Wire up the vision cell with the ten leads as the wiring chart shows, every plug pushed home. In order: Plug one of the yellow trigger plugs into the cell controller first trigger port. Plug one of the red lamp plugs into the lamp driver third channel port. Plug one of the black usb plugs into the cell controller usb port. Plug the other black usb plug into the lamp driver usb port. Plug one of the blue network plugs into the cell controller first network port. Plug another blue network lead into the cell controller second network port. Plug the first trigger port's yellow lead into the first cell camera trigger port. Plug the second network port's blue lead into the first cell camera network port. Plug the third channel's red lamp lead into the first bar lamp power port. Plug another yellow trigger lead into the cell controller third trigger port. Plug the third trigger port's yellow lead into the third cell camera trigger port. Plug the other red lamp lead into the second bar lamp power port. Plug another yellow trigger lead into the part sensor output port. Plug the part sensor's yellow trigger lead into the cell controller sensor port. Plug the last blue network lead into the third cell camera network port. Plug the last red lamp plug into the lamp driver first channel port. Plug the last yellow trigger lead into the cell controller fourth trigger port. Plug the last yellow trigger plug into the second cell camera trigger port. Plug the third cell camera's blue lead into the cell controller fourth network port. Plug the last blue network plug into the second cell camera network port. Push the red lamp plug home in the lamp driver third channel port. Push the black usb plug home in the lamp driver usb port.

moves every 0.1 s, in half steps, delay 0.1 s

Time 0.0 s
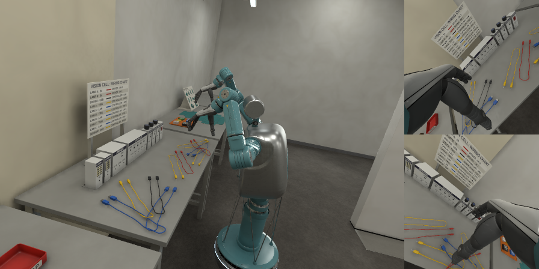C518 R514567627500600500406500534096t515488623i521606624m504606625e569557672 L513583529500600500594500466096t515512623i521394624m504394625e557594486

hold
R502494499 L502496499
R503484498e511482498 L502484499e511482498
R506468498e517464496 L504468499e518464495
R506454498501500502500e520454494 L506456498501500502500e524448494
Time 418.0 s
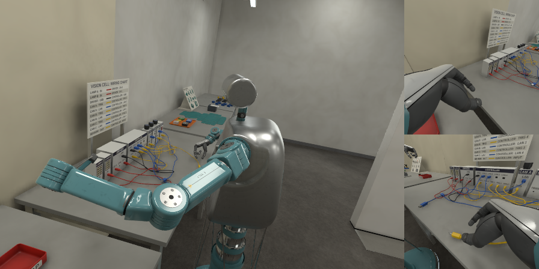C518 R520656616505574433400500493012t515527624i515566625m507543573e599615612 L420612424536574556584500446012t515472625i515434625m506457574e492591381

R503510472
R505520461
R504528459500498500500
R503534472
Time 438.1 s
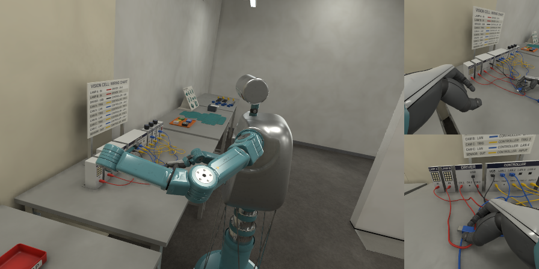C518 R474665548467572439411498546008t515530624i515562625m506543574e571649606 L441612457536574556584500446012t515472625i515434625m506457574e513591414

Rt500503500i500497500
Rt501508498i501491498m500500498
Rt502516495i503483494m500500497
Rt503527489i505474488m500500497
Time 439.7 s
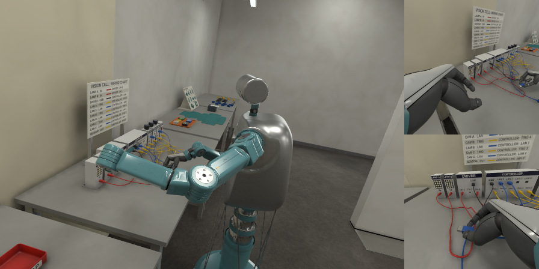C518 R474654548467572439411498546003t515533624i516558625m506544564e568648605 L441612457536574556584500446012t515472625i515434625m506457574e513591414

hold
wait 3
R503500501
R518498502500508500500
R538496506500516500500e535508491
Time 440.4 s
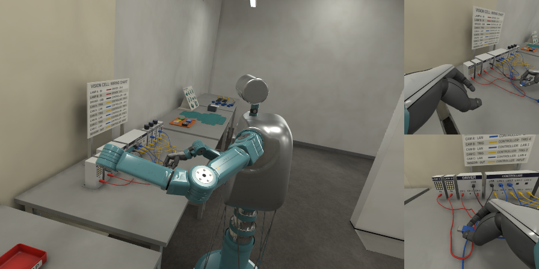C518 R474653548466572439412498547003t515533624i516558625m506544563e567648605 L441612457536574556584500446012t515472625i515434625m506457574e513591414

R552490514500522500500
R557484529502526499500
R548478552502532499500
R533472576502536499500
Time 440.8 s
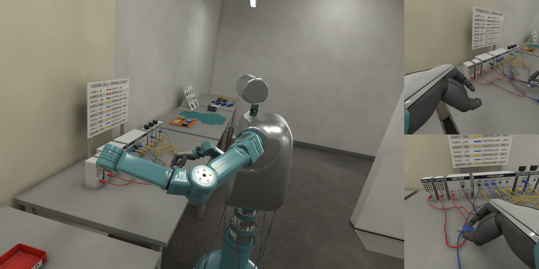C518 R485650553457572446421499561003t515533624i516558625m506544563e577650603 L441612457536574556584500446012t515472625i515434625m506457574e513591414

R510470592501538497500e511502502
R489470596501538497500e485498510
R469472595501536497500e457492526
R455474592502536499500e444488525
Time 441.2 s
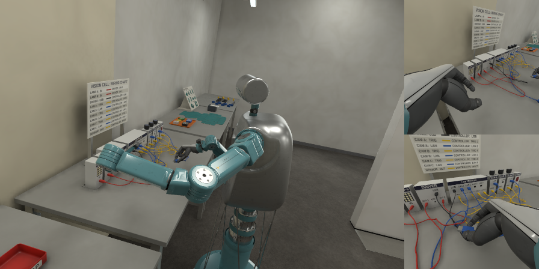C518 R485644573445573460440499580003t515533624i516558625m506544563e580650603 L441612457536574556584500446012t515472625i515434625m506457574e513591414

R445480587502536499500e437488513
R438482581501536497500e428480518
R436484581501538497500e427476517
R437484582502538499500e431474507
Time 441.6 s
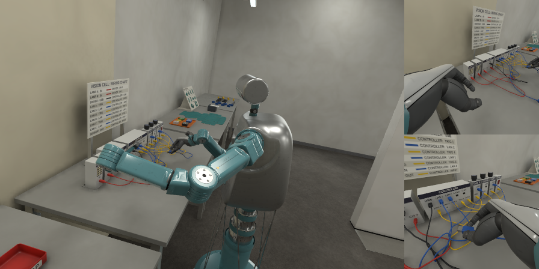C518 R473640591437574476463500593003t515533624i516558625m506544563e567647608 L441612457536574556584500446012t515472625i515434625m506457574e513591414

R439486578501538497500e432470516
R440488576501538497500e431466515
R437494572502538499500e434466498
R434498567500538500500e435466485
